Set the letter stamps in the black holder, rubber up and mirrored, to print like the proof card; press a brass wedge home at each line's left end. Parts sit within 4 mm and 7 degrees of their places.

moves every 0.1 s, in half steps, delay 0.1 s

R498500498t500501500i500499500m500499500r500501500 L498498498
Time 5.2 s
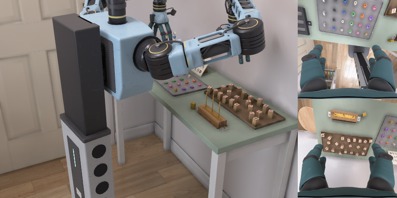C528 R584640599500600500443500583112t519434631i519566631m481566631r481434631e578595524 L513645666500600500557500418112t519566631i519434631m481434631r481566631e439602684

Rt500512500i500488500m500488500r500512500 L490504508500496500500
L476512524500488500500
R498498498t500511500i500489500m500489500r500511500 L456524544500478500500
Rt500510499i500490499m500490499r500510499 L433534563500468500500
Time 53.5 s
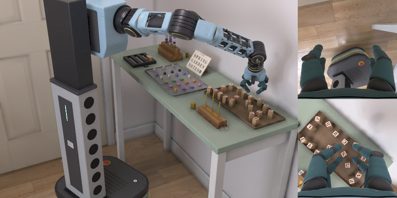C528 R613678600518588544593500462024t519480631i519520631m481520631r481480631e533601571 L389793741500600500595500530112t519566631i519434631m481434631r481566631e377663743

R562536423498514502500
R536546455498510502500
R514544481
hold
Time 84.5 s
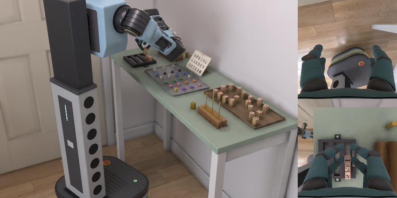C528 R492685750480589540589500545013t519485631i519514631m481515631r481485631e528656658 L389793741500600500595500530112t519566631i519434631m481434631r481566631e376663743

Rm500493498
hold
hold
hold
hold
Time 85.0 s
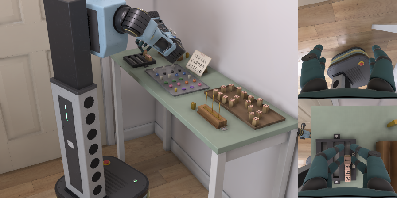C528 R492687750480589542590499544013t519485631i519514631m481515632r481485631e528657657 L389793741500600500595500530112t519566631i519434631m481434631r481566631e376663743

Rm500492497r500507498
R501500496
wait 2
R501498496
Rm500492497
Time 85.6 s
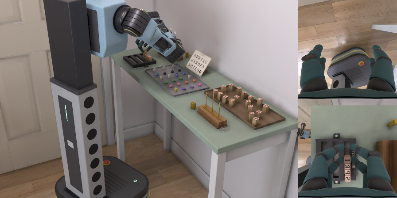C528 R493687750480589542590499544013t519485631i519514631m481515631r481485631e528657657 L389793741500600500595500530112t519566631i519434631m481434631r481566631e376663743

Rr500508497
hold
R501502496
R503508495
R504512493
R503514495
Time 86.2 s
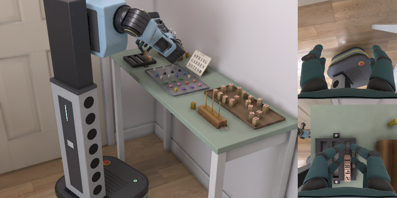C528 R493688749480589542590499544013t519485631i519514631m481515631r481485631e528657656 L389793741500600500595500530112t519566631i519434631m481434631r481566631e376663743

R501514494
R501514494
R502510492m500492496
R504508493r500509497
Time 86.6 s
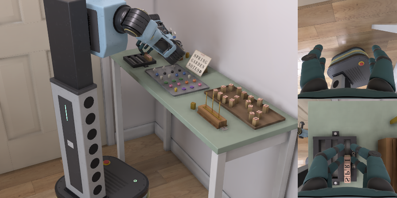C528 R493690749480589542590499544013t519485631i519514631m481515631r481485631e528658655 L389793741500600500595500530112t519566631i519434631m481434631r481566631e376663743

R503506495
R501506496m500492497
R501506496
hold
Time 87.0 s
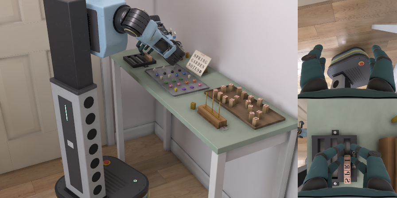C528 R493692748480589542590499545013t519485631i519514631m481515631r481485631e528659654 L389793741500600500595500530112t519566631i519434631m481434631r481566631e376663743

Rr500509496
hold
hold
Rt500495500i500506500m500498498r500503497
Rm500499498r500502497
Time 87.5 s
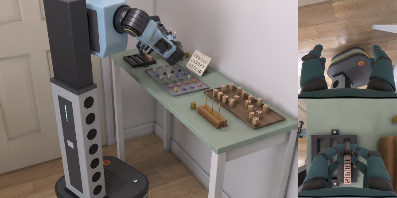C528 R493692748480589542590499544013t519485631i519514631m481515631r481485631e528659654 L389793741500600500595500530112t519566631i519434631m481434631r481566631e376663743

Ri500505500m500500498r500501498
Rt500498500m500500499r500500499
R501486496
R501464496m500501500r500499500
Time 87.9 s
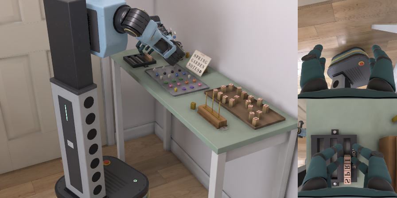C528 R494692748480589542590499544023t519481631i519520631m481516629r481484629e528659654 L389793741500600500595500530112t519566631i519434631m481434631r481566631e376663743

R512444482498496500500m500501501
R532432456498488500500m500502501r500498501
R560438421497480497500m500503501r500497501
R580456393495472497500r500497502
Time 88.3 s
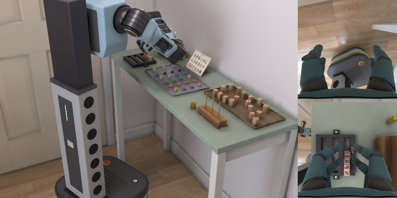C528 R495685746479589541589499546024t519480631i519520631m481518630r481483629e531657654 L389793741500600500595500530112t519566631i519434631m481434631r481566631e377663743

R594478375493468496500m500502501e566478395
R599492366493466496500
R601498364493464496500
R601500362493464496500
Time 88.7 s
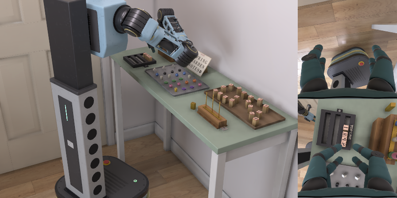C528 R510679726475590535580499561024t519480631i519520631m481520631r481480631e542654637 L389793741500600500595500530112t519566631i519434631m481434631r481566631e377663743

R601500364493464496500
R601500364493464494500
R601502364493464494500
R599502362493464494500
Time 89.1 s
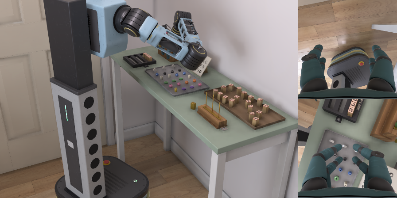C528 R528679703471592526565499576024t519480631i519520631m481520631r481480631e547648615 L389793741500600500595500530112t519566631i519434631m481434631r481566631e377663743

R599500362493466494500
R601500362493466494500
R601500362493466492500
R601500362495464493500
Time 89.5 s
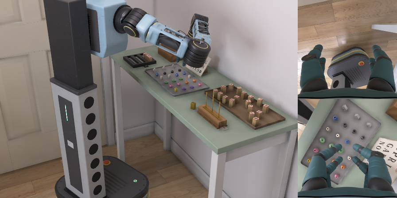C528 R545679680470594518549499587024t519480631i519520631m481520631r481480631e547635595 L389793741500600500595500530112t519566631i519434631m481434631r481566631e377663743

R601500362495464493500
R602498360495464493500
R602498360495466493500
R602498360498466491500
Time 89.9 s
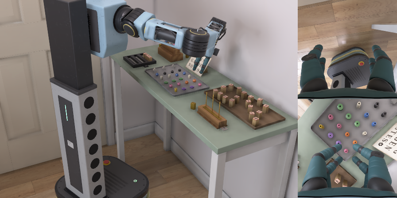C528 R562680657471595510530499596024t519480631i519520631m481520631r481480631e544620583 L389793741500600500595500530112t519566631i519434631m481434631r481566631e377663743

R602500360498466491500
R604500361498464491500
R602500360498464491500
R602502360498464491500
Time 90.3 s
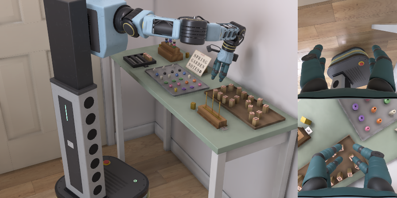C528 R580680633473596504510499600024t519480631i519520631m481520631r481480631e541609579 L389793741500600500595500530112t519566631i519434631m481434631r481566631e377663743

R596508367498466491500
R587520380498470491500
R567534406497476493500
R542544437
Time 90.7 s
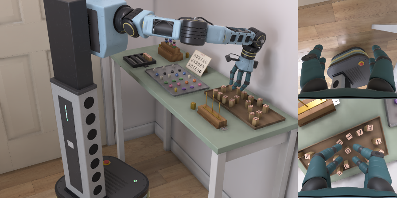C528 R597681611477597499490498599024t519480631i519520631m481520631r481480631e542611579 L389793741500600500595500530112t519566631i519434631m481434631r481566631e377663743

R519540467497492495500
hold
hold
hold
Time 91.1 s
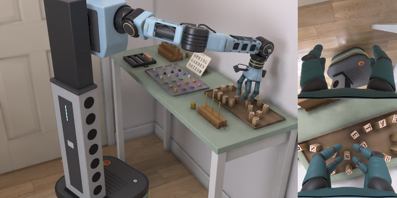C528 R603688603479598497483499599024t519480631i519520631m481520631r481480631e543617581 L389793741500600500595500530112t519566631i519434631m481434631r481566631e377663743

R498500500
hold
hold
R498498500
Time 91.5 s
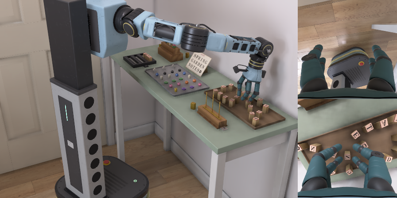C528 R603688603480598497483500599024t519480631i519520631m481520631r481480631e543617581 L389793741500600500595500530112t519566631i519434631m481434631r481566631e377663743

R496498501
hold
R496498501
hold
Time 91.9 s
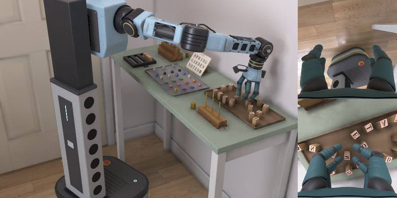C528 R603688603480598497483500599024t519480631i519520631m481520631r481480631e543616581 L389793741500600500595500530112t519566631i519434631m481434631r481566631e377663743

hold
R498504500
R498510498
R498520498
R498524500
R498522500
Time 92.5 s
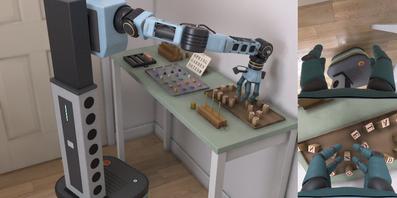C528 R603690603480598497483500599024t519480631i519520631m481520631r481480631e543617581 L389793741500600500595500530112t519566631i519434631m481434631r481566631e377663743

R500516500
R498508500
hold
hold
